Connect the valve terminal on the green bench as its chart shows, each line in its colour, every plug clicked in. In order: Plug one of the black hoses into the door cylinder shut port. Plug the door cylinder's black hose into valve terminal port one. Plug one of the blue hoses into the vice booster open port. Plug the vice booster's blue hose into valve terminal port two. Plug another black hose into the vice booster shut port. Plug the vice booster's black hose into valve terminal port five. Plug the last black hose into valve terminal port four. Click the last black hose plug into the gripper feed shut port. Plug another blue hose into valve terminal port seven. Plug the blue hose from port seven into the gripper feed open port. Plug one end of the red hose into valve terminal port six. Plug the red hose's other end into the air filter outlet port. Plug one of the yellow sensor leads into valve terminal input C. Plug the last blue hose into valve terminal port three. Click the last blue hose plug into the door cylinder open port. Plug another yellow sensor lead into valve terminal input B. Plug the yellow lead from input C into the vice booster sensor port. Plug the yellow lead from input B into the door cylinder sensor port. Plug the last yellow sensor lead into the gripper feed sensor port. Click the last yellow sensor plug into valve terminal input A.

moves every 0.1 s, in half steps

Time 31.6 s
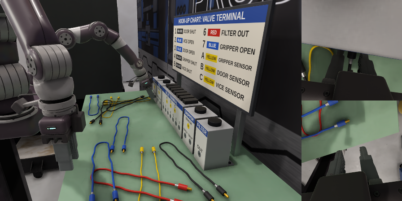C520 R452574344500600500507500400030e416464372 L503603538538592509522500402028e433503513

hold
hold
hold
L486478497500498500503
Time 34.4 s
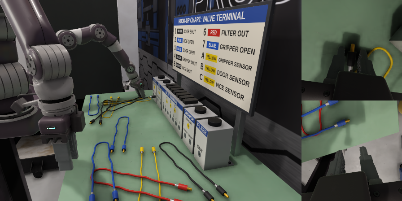C520 R452574344500600500507500400030e416464372 L487610563530591527568500426032e429505523

L504498492500500500516
L505498489
L504498488
L501498490
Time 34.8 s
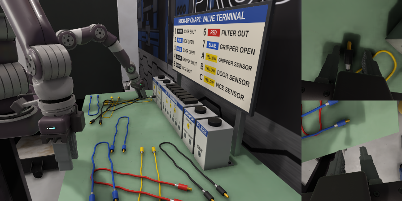C520 R452574344500600500507500400030e415464372 L488610561530592527568500426042e430505522

L496498493500500500493
L489498495
L482498495500500500491
L481500496
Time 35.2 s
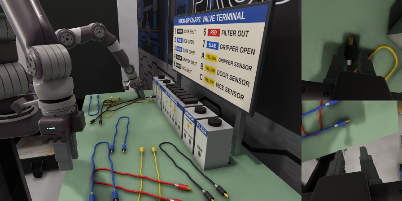C520 R452574344500600500507500400030e415464372 L485610560530591527568500426027e429504521

L483502497
hold
hold
hold
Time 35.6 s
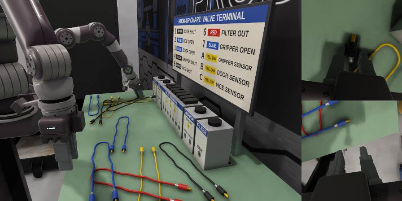C520 R452574344500600500507500400030e416464372 L484610560530591528568500426027e429504521

hold
hold
hold
L502502506502492496500
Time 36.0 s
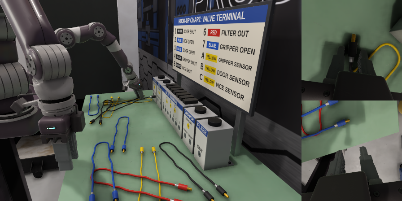C520 R452574344500600500507500400030e416464372 L484610560530591528568500427027e429504521

L508506512504484495500
hold
L506506508502496499500
L501500504500500500500
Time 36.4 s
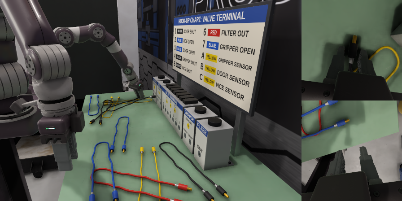C520 R452574344500600500507500400030e416464372 L484610560529591530572500431027e429505520

hold
hold
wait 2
L502500503
L503500505
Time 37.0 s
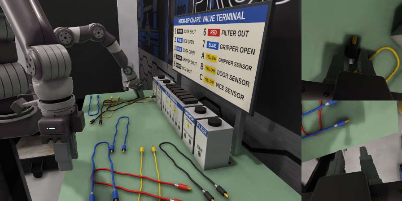C520 R452574344500600500507500400030e416464372 L485610561529591530572500431027e429505521

L503500505502500499473
hold
hold
hold
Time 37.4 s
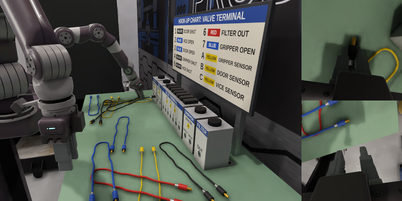C520 R452574344500600500507500400030e416464372 L485610561530590531572500430015e429505521

L498488501
L498466501
L499436496500502500500
L499414481500506500500
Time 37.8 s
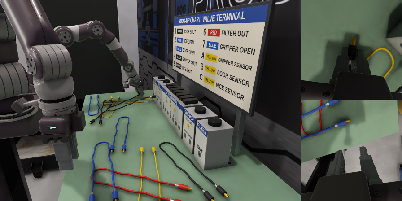C520 R452574344500600500507500400030e416464372 L485604561530590531571500430015e427500520

L506410459500510500500
L512420436498514501500
L517436418498518501500
L519450410499522503500
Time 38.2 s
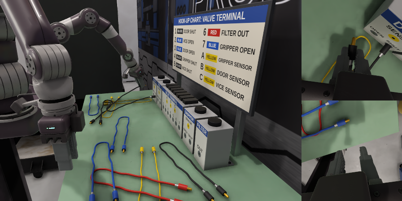C520 R452574344500600500507500400030e416464372 L488587549533590528564500423015e423487511

L521462402499522503500
L522474396498524501500
L521488395498524501500
L521498395498524501500
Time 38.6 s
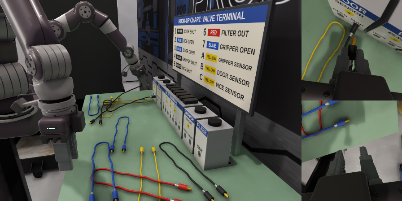C520 R452574344500600500507500400030e416464372 L493582528536591522551501414015e423482501

L522508393498524501500
L522518393497524499500
L520528397497524499500
L520538400498522501500
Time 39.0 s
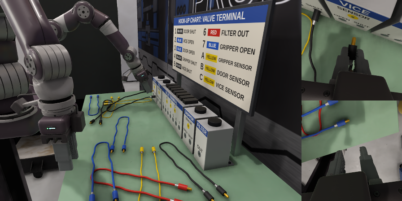C520 R452574344500600500507500400030e416464372 L497584509538591516538501407015e426483492

L524552414498520501500
L531568436498518501500
L535568462497514499500
L529554485
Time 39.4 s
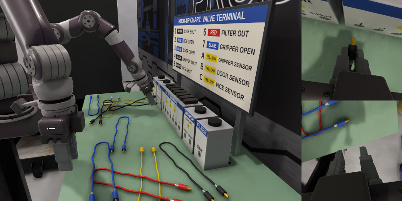C520 R452574344500600500507500400030e416464372 L505598493538592510524501403015e435494486

L519534499
L507514503
hold
hold
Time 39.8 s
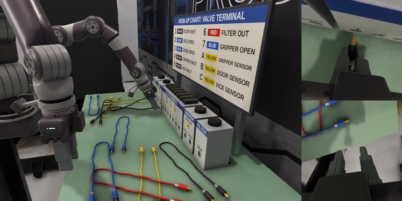C520 R452574344500600500507500400030e415464372 L507603492539591509523500403015e437498486

hold
L500494500
L500492500
L501492502
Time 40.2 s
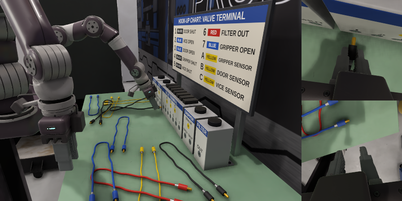C520 R452574344500600500507500400030e416464372 L507602492539591509523500403015e437498486

L504496502
L507498503
L511500505
L513498505
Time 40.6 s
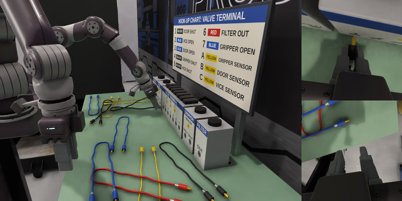C520 R452574344500600500507500400030e415464372 L509602493539592509523500403015e438499486

L512496504
L507498503
hold
hold
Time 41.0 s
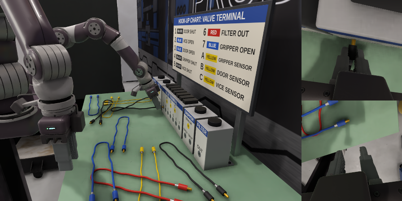C520 R452574344500600500507500400030e415464372 L511602493539592509523500403015e439500487

L501494502501500497500
hold
hold
L509496503
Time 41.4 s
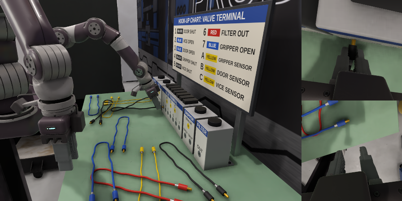C520 R452574344500600500507500400030e415464372 L511602493539592509523500403015e439500487

L519498504
L522498504
L519498504
L518498505
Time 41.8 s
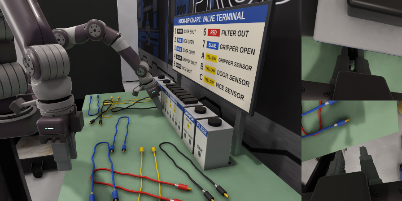C520 R451574344500600500507500400030e416464372 L512602493538592509523500403015e440502487

hold
hold
hold
L500496500
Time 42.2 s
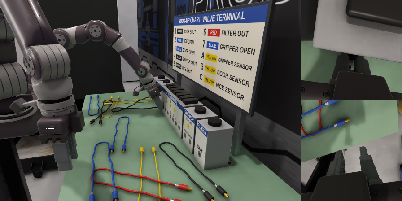C520 R452574344500600500507500400030e416464372 L513602494538592509523500403015e440502487

L493496497
R498498501
L496496498500502500515
L497496499500502500512
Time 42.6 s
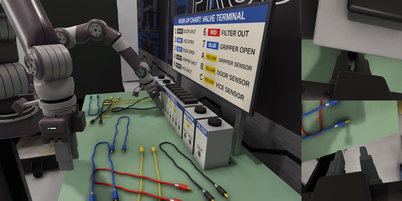C520 R452574344500600500507500400030e415464372 L513602493540591509523500403028e439501487

hold
hold
hold
hold
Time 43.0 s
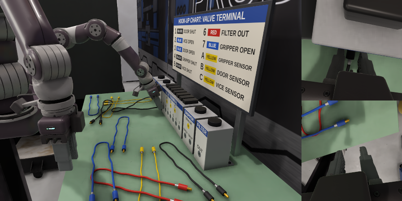C520 R452574344500600500507500400030e415464372 L513602493540591509522500402027e439501487

hold
hold
L483478497500502500503
L470458491500508500500
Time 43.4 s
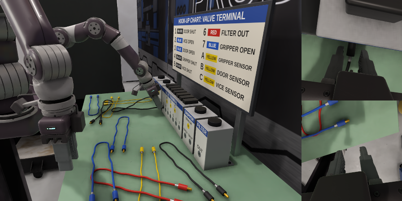C520 R452574344500600500507500400030e415464372 L512601493540591509522500402030e438500487

L458440473500520500500
L450436451501534502500
L448444429501550502500
L450458415501560502530
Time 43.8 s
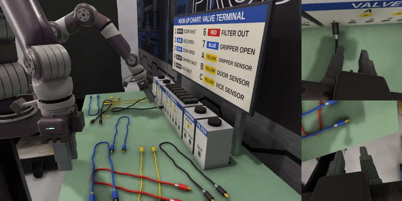C520 R452574344500600500507500400030e415464372 L502587481541591498493501400044e430486484

L453470409501564502500
L452478404499566503500
L451486403499568503500
L451492403499568503500
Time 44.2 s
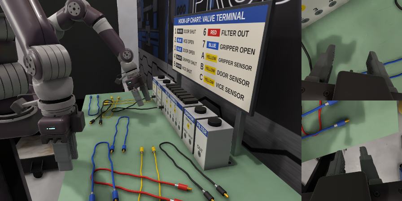C520 R452574344500600500507500400030e416464372 L492584461535592480448502415060e424481479

L451500405499568503500
L451506405499568503500
L449514406499568503500
L449520406499568503500
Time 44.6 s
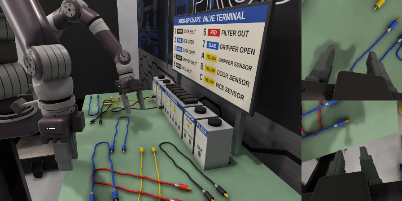C520 R452574344500600500507500400030e416464372 L482586441520592467414501449060e423482472

L447530408499566503500
L451536413498564501500
L460532430498552501500
L472522454498536501500
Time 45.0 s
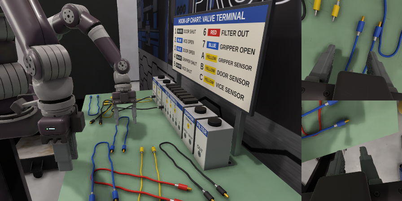C520 R452574344500600500507500400030e415464372 L474593424505593462401500488060e425488464

L484510477499518498500
L493502493499506498500
hold
hold
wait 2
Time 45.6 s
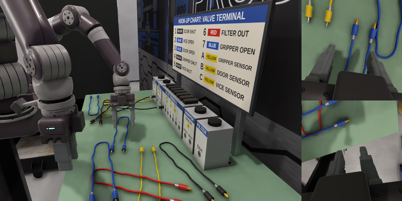C520 R452574344500600500507500400030e415464372 L473593422503592462400501493060e426490463

L498510489498502501470
L500522476
L503536464497502499500
L504546459496502498500
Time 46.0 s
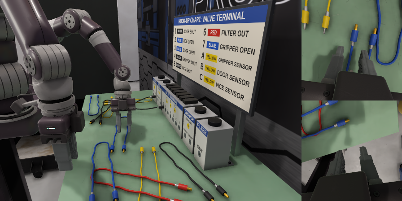C520 R452574344500600500507500400030e415464372 L473597419502592461400500494030e428494460

L502556463494502499500
L500558471
L500544486496500498500
L499526496496500498500
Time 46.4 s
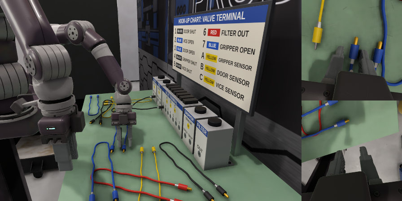C520 R452574344500600500507500400030e415464372 L474610411502591459400500495030e431504455

L498514501
L497512502
hold
hold
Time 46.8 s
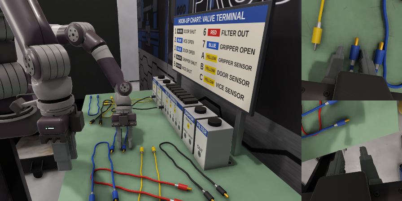C520 R451574344500600500507500400030e416464372 L474610411502590457400500495030e432505456

hold
hold
L495510503
L493506504500500500470
Re500502500 Le505496497
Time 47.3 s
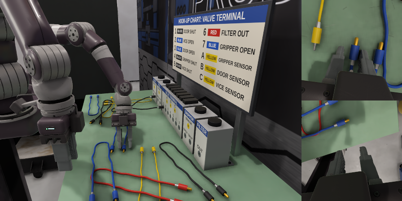C520 R452574344500600500507500400030e416464372 L473610411501590457400499495019e431505456

hold
L502506503502500499500
L502502503
L502482503501498497500
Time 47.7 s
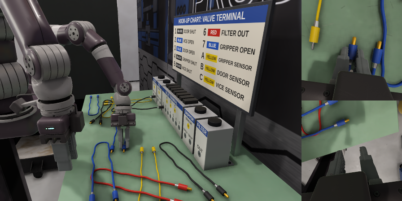C520 R452574344500600500507500400030e415464373 L473610411502590457400500495014e432504455

L502456506501494497500
L502428518500486500500
L503414534500480500500
L509420559501470502500
